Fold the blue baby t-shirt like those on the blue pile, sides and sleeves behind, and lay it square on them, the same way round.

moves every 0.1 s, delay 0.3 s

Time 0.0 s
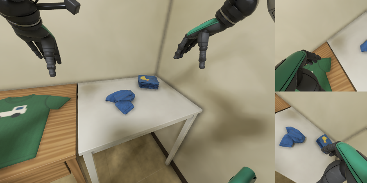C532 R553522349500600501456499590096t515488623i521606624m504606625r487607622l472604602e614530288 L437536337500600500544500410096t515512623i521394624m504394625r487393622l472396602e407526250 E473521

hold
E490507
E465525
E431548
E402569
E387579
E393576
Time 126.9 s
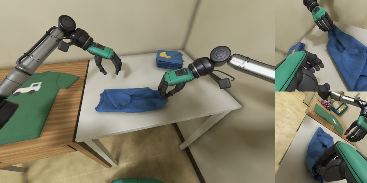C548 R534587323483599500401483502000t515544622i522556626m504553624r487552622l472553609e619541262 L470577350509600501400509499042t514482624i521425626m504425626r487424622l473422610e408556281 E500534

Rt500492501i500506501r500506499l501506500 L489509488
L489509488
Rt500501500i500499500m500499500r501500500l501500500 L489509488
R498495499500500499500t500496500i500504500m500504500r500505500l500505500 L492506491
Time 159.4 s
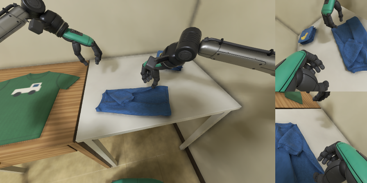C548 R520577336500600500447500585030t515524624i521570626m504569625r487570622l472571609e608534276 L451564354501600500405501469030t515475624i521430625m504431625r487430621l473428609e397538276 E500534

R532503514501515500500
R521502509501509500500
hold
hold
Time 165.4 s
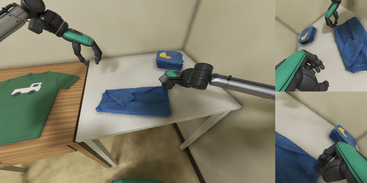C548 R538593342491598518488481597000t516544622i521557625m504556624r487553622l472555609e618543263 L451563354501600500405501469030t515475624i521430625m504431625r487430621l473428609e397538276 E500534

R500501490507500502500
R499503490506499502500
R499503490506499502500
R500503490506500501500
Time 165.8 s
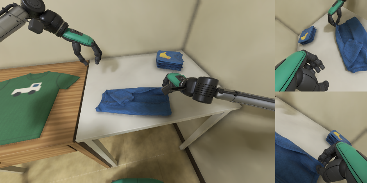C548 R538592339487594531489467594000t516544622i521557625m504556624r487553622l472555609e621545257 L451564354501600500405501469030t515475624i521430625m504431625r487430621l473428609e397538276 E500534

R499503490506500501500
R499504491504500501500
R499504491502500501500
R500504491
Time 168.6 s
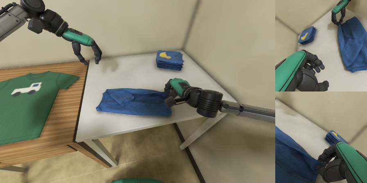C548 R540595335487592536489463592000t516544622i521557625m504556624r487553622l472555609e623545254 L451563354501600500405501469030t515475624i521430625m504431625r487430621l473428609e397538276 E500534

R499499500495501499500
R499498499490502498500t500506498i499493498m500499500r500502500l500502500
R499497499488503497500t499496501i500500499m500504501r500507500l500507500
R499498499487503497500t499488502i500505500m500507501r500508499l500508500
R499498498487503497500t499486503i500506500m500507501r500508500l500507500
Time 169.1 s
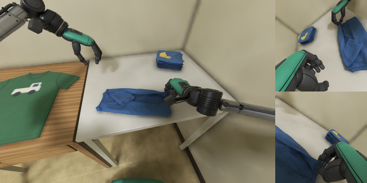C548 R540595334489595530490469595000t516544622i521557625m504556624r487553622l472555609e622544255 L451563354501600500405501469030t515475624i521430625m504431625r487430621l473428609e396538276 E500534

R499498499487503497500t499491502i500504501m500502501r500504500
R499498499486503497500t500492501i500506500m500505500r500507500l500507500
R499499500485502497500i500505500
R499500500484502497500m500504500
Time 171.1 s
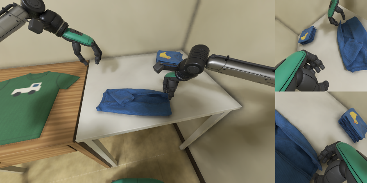C548 R539589332502599483489517598036t515522624i521574625m504572625r487573621l472574609e613539270 L451563354501600500405501469030t515475624i521430625m504431625r487430621l473428609e397538276 E500534

hold
R500500499500499500500t500498500i500502500m500502500r500502500l500502500
R501498495501492501500i500502500
R502497492502485501500m500502500
R502496490503482501500
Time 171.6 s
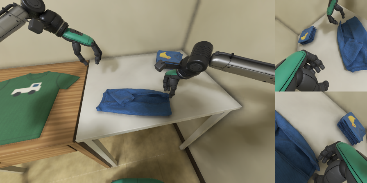C548 R539589332502599483488517598036t515521624i521573625m504572625r487573621l472575609e614538270 L451564354501600500405501469030t515475624i521430625m504431625r487430621l473428609e397538276 E500534

R502497489503481501500
R503497489503481502500
R503496490502481502500
R502496490502481502500
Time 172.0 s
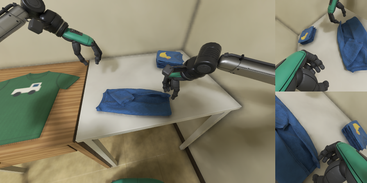C548 R540587328505599487465513593039t515520624i521574625m504574625r487575622l472576609e618538265 L451563354501600500405501469030t515475624i521430625m504431625r487430621l473428609e396538276 E500534

R502497490503481501500e508496487
R503497490503481501500
R503496490503481501500
R502496489502481502500
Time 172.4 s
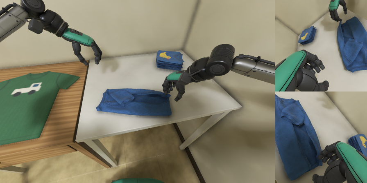C548 R541586324506600493441509580040t515520624i521574625m504574625r487575622l472576609e621538259 L451564354501600500405501469030t515475624i521430625m504431625r487430621l473428609e396538276 E500534

R502497489502481502500
R503497490503481501500
R503497490503481501500
R503496490503481501500
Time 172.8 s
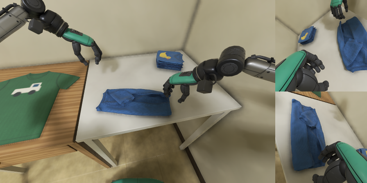C548 R542585320505600498421505561040t515520624i521574625m504574625r487575622l472576609e624537254 L451564354501600500405501469030t515475624i521430625m504431625r487430621l473428609e397538276 E500534

R503496490502481501500
R503497490502481501500
R503497490502482501500
R503497490503481501500
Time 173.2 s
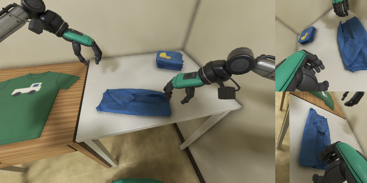C548 R543584316504600504408502538040t515520624i521574625m504574625r487575622l472576609e625537251 L451564354501600500405501469030t515475624i521430625m504431625r487430621l473428609e397538276 E500534

R503497490503482501500
R502498494501489501500
hold
R500500500500499500500
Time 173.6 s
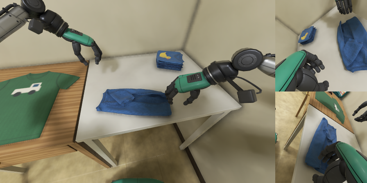C548 R544583312501600508401500512040t515520624i521574625m504574625r487575622l472576609e626537249 L451564354501600500405501469030t515475624i521430625m504431625r487430621l473428609e397538276 E500534

hold
R500499500500500500500
L502500499t500504500i500497500m500497500r500497500l500496500
R503501499501501502500 L514503498500503500500t500505500i500495500m500495500r500495500l500495500
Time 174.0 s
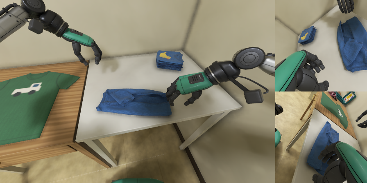C548 R544582312501600509400500508040t515520624i521574625m504574625r487575622l472576609e626538249 L451564354501600500405501469030t515475624i521430625m504431625r487430621l473428609e397538276 E500534

R506503499502501504500 L528507496500505500500
R508504499502501506500 L536509495500506500500i500498500
R507503499502500506500 L536509495500506501500
R507503498502500506500 L536509495500507500500
R507503498502500506500 L536510494500507500500
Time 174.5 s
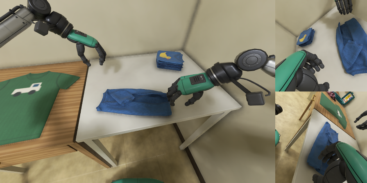C548 R546583311496599510401495509040t515520624i521574625m504574625r487575622l472576609e627537245 L461566353501600500403501475039t514480624i521426625m504426625r487425622l472424609e400540278 E500534

R506504498501500506500 L536510494500506500500e515502511
R506503499502500505500 L536509494500506500500e516501511
R507504499502501505500 L536508495500506500500e518502511
R507503499502501505500 L535509495500506500500e519503511
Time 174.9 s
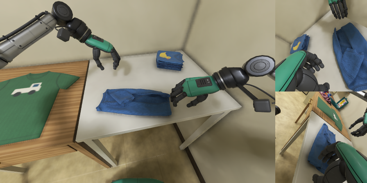C548 R548584311488598513401487509040t515520624i521574625m504574625r487575622l472576609e629537240 L474570351500600500401500483039t514480624i521426625m504426625r487425622l472424609e406542283 E500534

R505502499501500504500 L534508496500504500500
L534507498500503500500
R500500500500500500500 L534506499
L533506498500502500500
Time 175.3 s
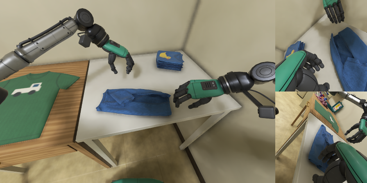C548 R551586311481597516403479509040t515520624i521574625m504574625r487575622l472576609e630536236 L490574348499600500400499492039t514480624i521426625m504426625r487425622l472424609e414543288 E500534

L533505497
L534505498501502499500
L534505499501502499500
L534506499500502500500e525498507
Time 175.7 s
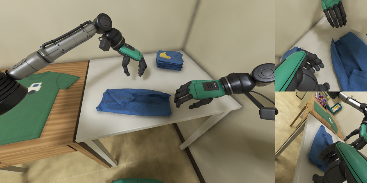C548 R551586311481597516403479509040t515520624i521574625m504574625r487575622l472576609e630536235 L504576348499600499400499495039t514480624i521426625m504426625r487425622l472424609e423544291 E500534

L533506498500502500500e525497506
L531505498501502500500
L520503498
L508501499
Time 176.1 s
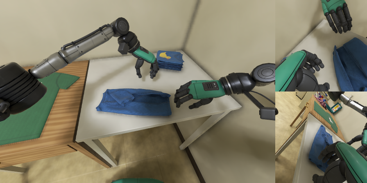C548 R551586311481597516403479509040t515520624i521574625m504574625r487575622l472576609e630536235 L518579347500600499400500498039t514480624i521426625m504426625r487425622l472424609e434543294 E500534

hold
hold
hold
hold
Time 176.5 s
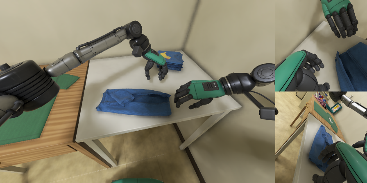C548 R551586311481597516403479509040t515520624i521574625m504574625r487575622l472576609e630536236 L524580347499600500400499499039t514480624i521426625m504426625r487425622l472424609e438543295 E500534

R493501500500500499500t500503500i500499500m500499500r500499500l500499500 L509505495499500501500
R485502500500499498500t501507499i500497500m500498500 L519511491498500502500
R481503499500499497500t500502500i500499500m500499500 L525514488497500503500
R482503500500499497500t500498500r500499500 L525514488497500503500
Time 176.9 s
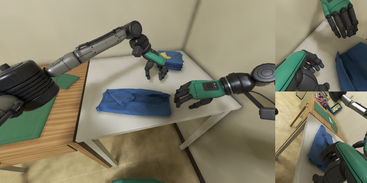C548 R550586311481597516402480509039t515520624i521574625m504574625r487575622l472576609e630537236 L525580346499600500400499499039t514480624i521426625m504426625r487425622l472424609e439544295 E500534

R482504499500499497500 L524514488497499503500
R483504499500499497500t500498500 L522513488498499502500
R488507499e497501510 L515513488499500502500
R494509500500500499500e498500506 L507512489
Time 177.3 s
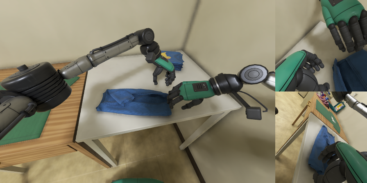C548 R542588311485598515402484508037t515521624i521573625m504573625r487573622l472575609e628539242 L535586341495600495400495498039t514480624i521426625m504426625r487425622l472424609e447545295 E500534

R497511500 L502511489
R498511500 L501511489
R498510500 L501510493
R499507500 L500507497e496501500
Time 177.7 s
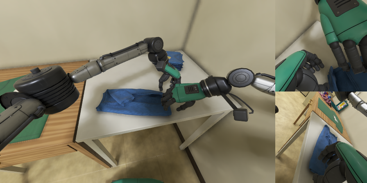C548 R539592311487598515401486507037t515521624i521573625m504573625r487573621l472575609e627540246 L539592336493600494400493499039t514480624i521426625m504426625r487425622l472424609e449547295 E500534

R500506499 L499505499e497500500
R500505499 L499505499e498501500
R500503500
L500501500
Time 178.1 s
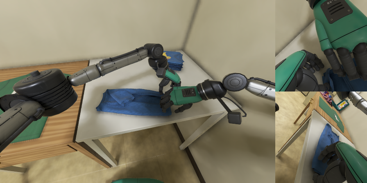C548 R539595311487598515401486507037t515521624i521573625m504573625r487573621l472575609e627540246 L539595334493600494400493498039t514480624i521426625m504426625r487425622l472424609e448548295 E500534

hold
hold
hold
R500500499 L500501499
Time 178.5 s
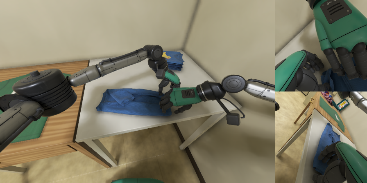C548 R539596311487598515401486507037t515521624i521573625m504573625r487573622l472575609e627541246 L539596335493600494400493499039t514480624i521426625m504426625r487425622l472424609e448549295 E500534

R500501500 L500502499
R500502500 L500503500
R499503500 L500502500
R499503500 L500503500
Rt500501500i500499500m500499500r500499500 L499503499t500499500m500501500r500501500l500502500
R499502500t500502500r500495500l501495500 L499503499t501498500r500505500l500505500
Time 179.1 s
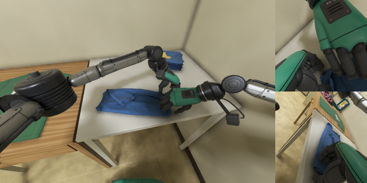C548 R539597311487598515401486507037t515521624i521573625m504573625r487573622l472575609e627541246 L539597334493600494400493499039t515480624i521426625m504426625r487425622l472424609e448549294 E500534

R498502500t500508499i500496500m500498500r500495500 L498503500t501492499i500504500m500502500
R498502500t501514497i500493499m500496499r500496500l500495500 L498503500t502486497i500507499m500503499r500504500
R497502501t502520495i500490498m500494498r500497500l500497500 L497503500t502480495i499510498m500505499r500502500l500502500
Ri500492498m500494498r500497500l500497500 L497502500i499508498m500505499r500502500l500502500
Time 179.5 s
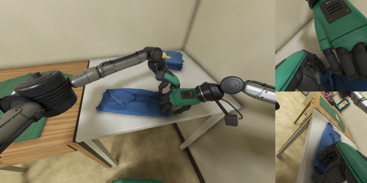C548 R538597311487598515401486507034t515523624i521572625m504572625r487569622l473572609e627541247 L539598334493600495400493499037t515478624i521427625m504427625r487429622l472428609e448550295 E500534

R498500500t501513496i499492498m500494499r500496500l500496500 L497502500t501486496i500508498m500506499r500503500l500503500
R498500500i499494499m500495500r500496500l500496500 L497502500i500506499m500505500r500504500l500504500
R497501500t500506499i500494499m500496500l500496500 Lt500494499i500506500m500504500r500504500
R498502501t500506499i500494499m500496500r500497500l500497500 L497502500t500494499i500506499m500504500r500504500l500504500
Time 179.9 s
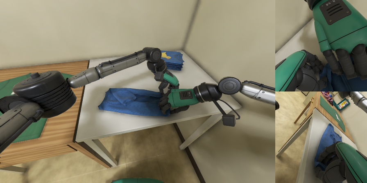C548 R537598311487598515401486507008t517541620i521562623m504566623r487566621l473568610e626542247 L538598334493600494400493499012t516461620i520436623m504432624r487432621l472430609e447550294 E500534

R498503501t501507498i500493498m500496499r500497500l500497500 L497502500i500506499m500504500r500504500l500504500
R497503501t501508497m500496499r500496500l500497500 L496502500t501493498i500507499m500504500r500504500l500504500
R497502500i500492498m500496499l500497500 L497503500t501492497i500507498m500504499l500503500
L497503500i499508498m500504499r500503500l500503500
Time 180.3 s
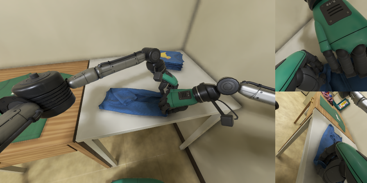C548 R536598311487598515401486507002t517544620i521560624m504561624r487561622l472563610e626542248 L537598334493600495400493499003t516456620i521439624m504437624r487437622l472435609e446550294 E500534

R498502500m500496499r500499500 L497503501t501491497i499509497m500504499
R497502500t500509497i500492498r500499500l500499500 L496503501
R497502500t500510497i500491498m500496499r500498500 L496503501m500504499r500501500l500501500
R497502500t500510496m500496499l500499500 L496503500t501490496i500510497r500502500l500502500
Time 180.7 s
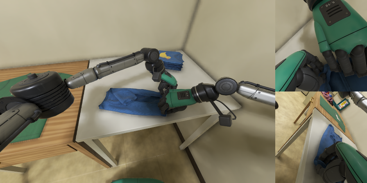C548 R536598311487598515401486507001t517544620i521560624m504560624r487559622l472560610e626542249 L536598334494600495400493499001t516456620i521440624m504439624r487441622l472439609e445550294 E500534

R497502501t500511496i499491497m500495499r500498500l500498500 L496503500m500504499
Ri499490496 Lm500504499
Rt500512495m501495498 L497503501
R499502500m501495498r500499500l500499500 Lm500504499
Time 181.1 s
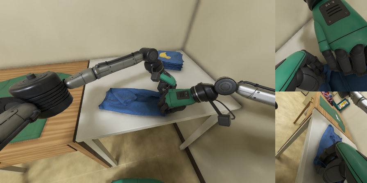C548 R535598311487598515401486507001t517543621i521559625m504560624r487557622l472559610e625543250 L535598334494600495400494499001t516455620i521439624m504440624r487442622l472441609e444551294 E500534

hold
Li499511497r500501500
Lt502489496m500504499l500501500
R500503500
Li499511496m500505498r500501500
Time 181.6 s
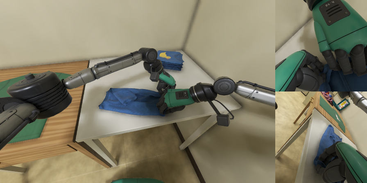C548 R534598311487598515401486507001t517544621i521559625m504559625r487555622l472557610e625543250 L535598334494600494400494499000t516456621i521440625m504441625r487444621l472442609e444551294 E500534

Lt502488495i499512496l500501500
Lr500501500
hold
Lm501505498
hold
R499498500 L497500501l501501500
R498492500 L497494502500500503500
R498487499500500501500 L497488502500500504500
R498485499 L498485502500500504500t502487495r500501500
R498485498500500501500 L498484501500500504500
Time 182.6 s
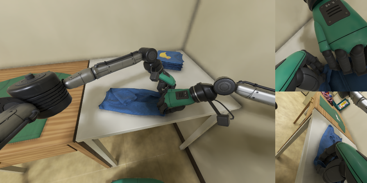C548 R534598311487598515401486507001t517544621i521560625m504559625r487555622l472557610e625542250 L534598334493600494400493499000t516456621i521440625m504442624r487445621l472443609e443550294 E500534

R497485498500500501500 L499485501500500504500m500505498
R497485499500500502500 L499485502500500504500
R498485499 L498486502500500504500i500513495
R499489499 L499489501t502487494l500501500
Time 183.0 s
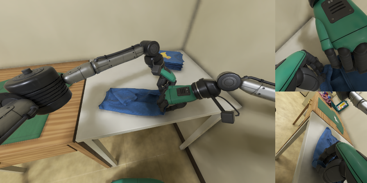C548 R533591311486598515402484507001t517544621i521560625m504559625r487555622l472557610e626541249 L533591335486599494401486499000t516455621i520440625m504442625r487446621l473444609e446546295 E500534

R499495499
L500499500i499513496
hold
hold
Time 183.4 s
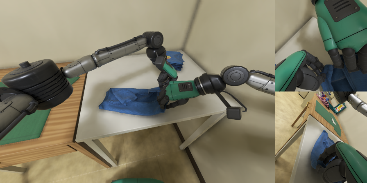C548 R532587310484598515402483507001t517544621i521560625m504559625r487555622l472557610e626540249 L533587336483598494401483499000t516455621i521440625m504442625r487446621l473445609e447543296 E500534

Lm500506498r500501500
R500497500 L499498500t501486494
R499489500499500496500 L498489500501500496500
R496481500499500493500 L496480501501500493500i499513495
R491479500500500493500 L491478501500500493500t502485494l500501500
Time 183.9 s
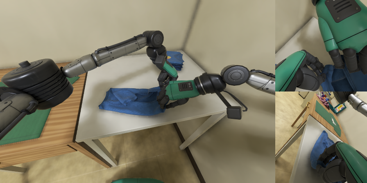C548 R532586310484598515402483507001t517544621i521560625m504559625r487555622l472557610e626540249 L533587336483598494401483499000t516456622i521440626m504443625r487447621l473445609e447543296 E500534

R487481501500500495500 L487481501500500495500e483495499
R485483501500500496500 L485483501500500496500i500514495r500501500e482495499
R484484501500500496500m500495498 L484484502500500496500e482496498
R482486501500500496500 L482486502500500496500
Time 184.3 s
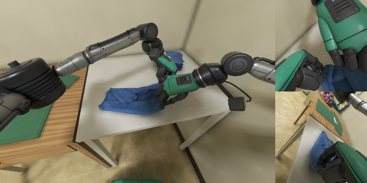C548 R529579311493599514401492507001t517544621i521560625m504559625r487555622l472557610e624539255 L530579336492600495400492499000t516456622i520440626m504443625r487447621l473445609e441542295 E500534

R481487502500500496500 L481486501500500497500m501506498
R480488501500500496500e485492522 L480488501499500497500
R479489501500500497500m500495498e485491521 L479489502499500496500
R479491501500500497500r500499500 L478491501500500496500t501485493m500506497
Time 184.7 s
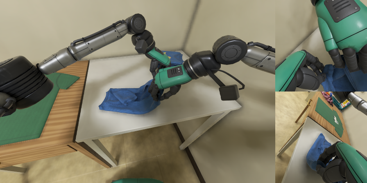C548 R522573311498599514400497507001t517543621i521560625m504559625r487555622l472557610e618537264 L523573337497600496400497498000t516455622i521440626m504443625r487448621l473446609e433541294 E500534

R478492501500500496500i500489497 L478493501500500497500
R478493501500500496500t501513495 L478493501500500497500
R477494501500500496500l500499500 L477495501500500496500
R477496501500500497500i499489496m500494498r500499500 L476497501500500496500
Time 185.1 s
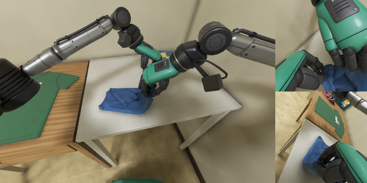C548 R514569312503599514400502508001t517543621i521559625m504559625r487555622l472557610e612534272 L514569337502600495400502498000t516456622i521440626m504443625r487448621l473446609e425542292 E500534

R476497501500500497500t500514494i499488496 L477498502500500496500
R477500502500500496500l500499500 L477499502500500497500
R477501501500500496500r500499500 L477500501500500497500
R477502501500500497500t501515494 L476502501499500496500e482503490
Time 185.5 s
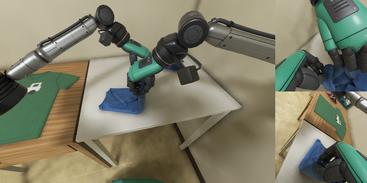C548 R504567313508599513401507508000t517543622i521559625m504558625r487554622l472556610e603532281 L505567338508600495400508498000t516456622i521440626m504443625r487448621l473446609e417544289 E500534

R479503501500500497500m501494498e478493512 L478503501499500496500
R487502501l501499500 L487502501500500498500
R495500500t501516493i499487495r500499500
Rm500493497
